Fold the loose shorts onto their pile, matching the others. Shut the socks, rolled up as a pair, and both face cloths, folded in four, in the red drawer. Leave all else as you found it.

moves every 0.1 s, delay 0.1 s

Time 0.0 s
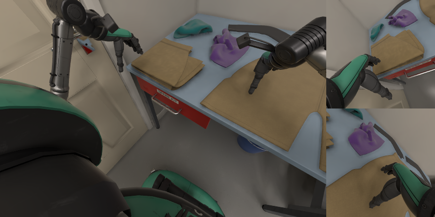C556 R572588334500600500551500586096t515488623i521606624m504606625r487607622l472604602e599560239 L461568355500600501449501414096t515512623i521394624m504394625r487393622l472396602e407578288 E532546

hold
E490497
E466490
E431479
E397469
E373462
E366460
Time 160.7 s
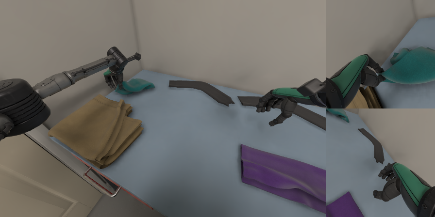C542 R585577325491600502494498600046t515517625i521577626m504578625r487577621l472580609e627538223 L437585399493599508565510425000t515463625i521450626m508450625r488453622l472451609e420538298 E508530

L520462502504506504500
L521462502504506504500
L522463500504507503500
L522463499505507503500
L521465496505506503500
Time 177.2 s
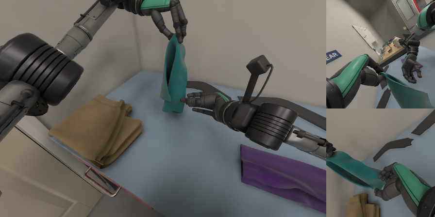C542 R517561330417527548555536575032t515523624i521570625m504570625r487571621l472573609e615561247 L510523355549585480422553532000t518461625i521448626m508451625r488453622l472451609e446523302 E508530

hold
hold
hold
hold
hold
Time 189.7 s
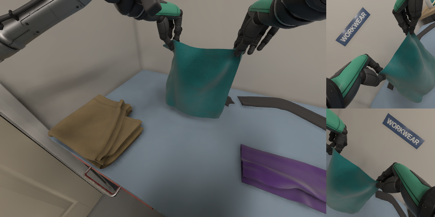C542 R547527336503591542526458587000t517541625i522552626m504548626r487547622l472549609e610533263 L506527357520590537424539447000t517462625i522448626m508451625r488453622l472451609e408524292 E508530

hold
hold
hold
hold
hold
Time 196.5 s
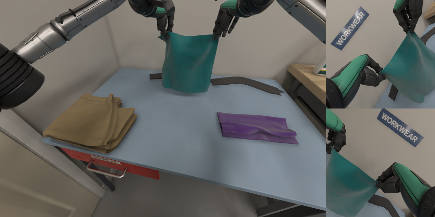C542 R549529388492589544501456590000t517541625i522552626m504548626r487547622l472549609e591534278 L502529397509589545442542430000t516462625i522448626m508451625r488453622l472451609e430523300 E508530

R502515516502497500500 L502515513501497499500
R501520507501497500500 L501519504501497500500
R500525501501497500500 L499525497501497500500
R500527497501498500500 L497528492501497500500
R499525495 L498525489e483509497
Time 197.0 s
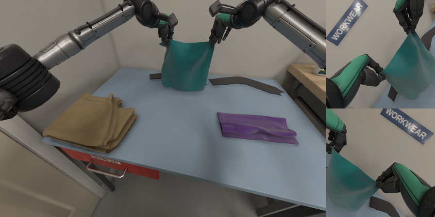C542 R549539394490588546497454589000t517541625i522552626m504548626r487547622l472549609e591538278 L502539401508588546445543428000t516462625i522448626m508451625r488453622l472451609e429528301 E508530

R499516496500499500500 L499515492
L499505496
hold
L500500499
hold
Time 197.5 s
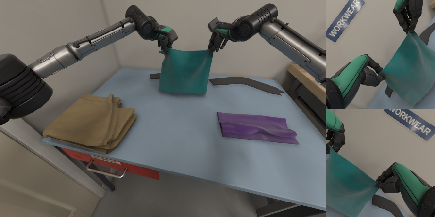C542 R549544393490588546496454589000t517541625i522552626m504548626r487547622l472549609e593541277 L502544399507588547446543427000t516462625i522448626m508451625r488453622l472451609e426529300 E508530

R499503496 L500503496
R498511488 L498511488
R498518480 L497518481
R497520475 L496520477
R496519474e518511484 L496519476
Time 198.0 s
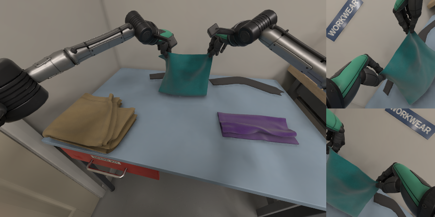C542 R548549387490588546496454589000t517541625i522552626m504548626r487547622l472549609e598545273 L501549394507588547446543427000t516462625i522448626m508451625r488453622l472451609e420532298 E508530

R496520475e517509484 L496519476
R496520476500500499500 L496519476500500500500
R496520476501499499500 L496519477501500500500
R496519477502499500500 L496519477502500499500
R496519477502500500500 L496519477
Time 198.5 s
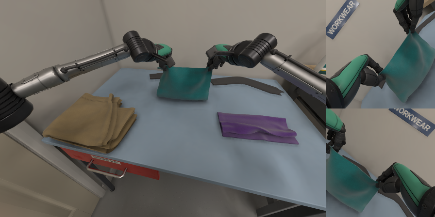C542 R546559375490588547495452588000t517541625i522552626m504548626r487547622l472549609e605551265 L499559382507587548446544428000t516462625i522448626m508451625r488453622l472451609e411538294 E508530

R496519477502500500500 L496519476502500500500e485508491
R496519476 L496518476502499500500
R496519476502500499500 L496519476502500500500
R496519476502500499500 L497518477502500500500
R496519477502500499500 L497518477502500500500
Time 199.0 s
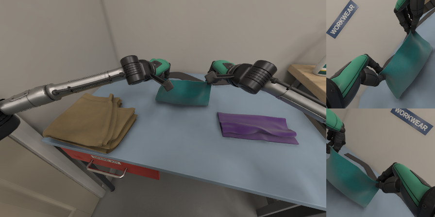C542 R545569364491586551496449586000t517541625i522552626m504548626r487547622l472549609e610557257 L498569371508585551447547430000t516461625i522448626m508451625r488453622l472451609e404543290 E508530

R496519477502499500500 L496518476502500499500
R496519476502499500500 L496519476502500499500
R496519476502500499500e508506484 L496519477502500500500
R496519477502500499500 L496519477502500500500e491508491
R496520477502500499500 L496519477502500500500e491508490
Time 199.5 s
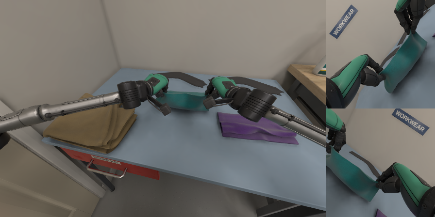C542 R543578352491584554495446584000t517541625i522552626m504548626r487547622l472549609e614561249 L496578359508583555447550432000t516461625i522448626m508451625r488453622l472451609e399549284 E508530

R496519477503500500500 L496519476502500499500e491509489
R496518476503500500500 L497518476503500499500e492510489
R496519476 L496518476
R496518476 L497517476
R496518476 L496518476
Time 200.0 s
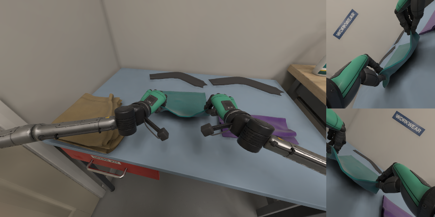C542 R541588340491582557495442582000t517541625i522552626m504548626r487547622l472549609e616564240 L494587347509581558447553434000t516461625i522448626m508451625r488453622l472451609e394553279 E508530

R497517476 L497517475
R497513480 L497514480
R499507489 L499507489
L499502497
R500501500 L500500500
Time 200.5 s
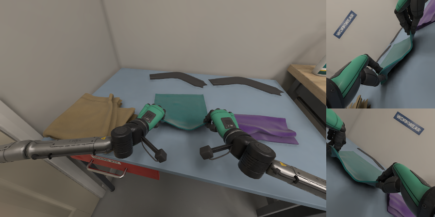C542 R540594332491582557495442581000t517541625i522552626m504548626r487547622l472549609e617566236 L493594339509581558447553434000t516461625i522448626m508451625r488453622l472451609e393556276 E508530

hold
hold
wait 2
L500500500e500507497
Le500516492
Le501522489
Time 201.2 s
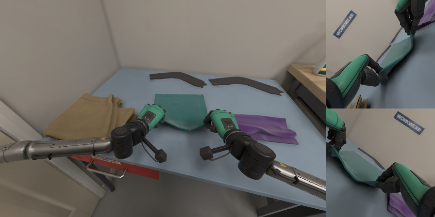C542 R540594331491582557495443582000t517541625i522552626m504548626r487547622l472549609e617566236 L493594339509581558447553434000t516461625i522448626m508451625r488453622l472451609e393559274 E508530

Le502523487
Le503524486
Le504524485
Le505525485
Le507525484
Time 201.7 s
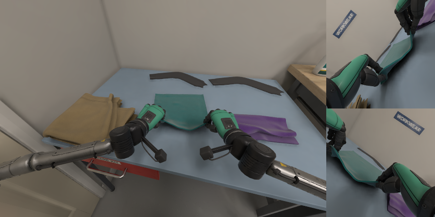C542 R540594331491582557495442582000t517541625i522552626m504548626r487547622l472549609e617566236 L493594338509581558447553434000t516461625i522448626m508451625r488453622l472451609e394571268 E508530

Le509526483
L499499500e508521485
L499500500
hold
hold
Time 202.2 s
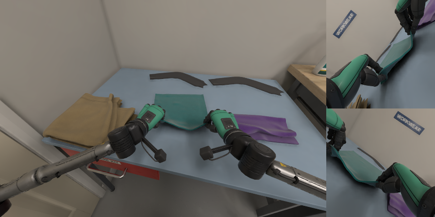C542 R540594331491582557495443582000t517541625i522552626m504548626r487547622l472549609e617566236 L493594339509581558447553434000t516461625i522448626m508451625r488453622l472451609e397578262 E508530

L500500500500499500500
Rt504541476i497476488m501488493r500502500l500502500 Lt505459477i497526487m497509494r500498500l500498500
Rt501521489i498491495m500501497r500509501l498508501 L500499499t502478489i499508496m496498498r499489501l498490501
R500499500t499493498i499513500m500515500r499519501l498519501 Lt499505498i499489499m498485500r499476502l498481501
Rt499481499i500518500m500519500r500520500l500520500 Lt499517500i500482499m499480501r499477500l500478500
Rt499477500i500520499m501517499 Lt499521501i499481499m499480501r501485499
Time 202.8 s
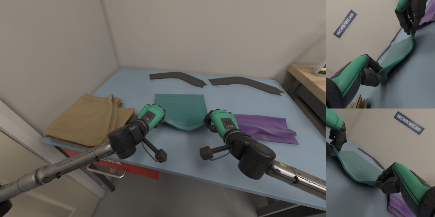C542 R540594332491582557495442582001t516541623i521558626m504556625r487559623l470561610e617566236 L493594338509581558448553433003t516460623i521443626m505443624r487438623l470438610e397579262 E508530

Rt499482501i500513499m500514500r501510499l501508499 Li500487500m499489501r501494498
Rt499494500i500504499m500507500l501505500 Lt500506500i500496500l501497499
Ri500499500r500503500
Rl501502500 Lt500499500m500501500
R500499499 L500499500
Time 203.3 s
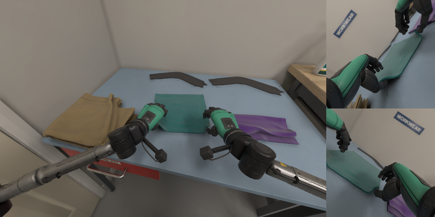C542 R540594331491582557495442582036t515521624i521572625m504572625r487572622l473574609e617566236 L493594338509581558448553433036t515479624i521428625m504428626r488428621l472426609e397579262 E508530

hold
R500498499 L500498499
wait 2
R500499499 L500499499
hold
L500498499
R500499500
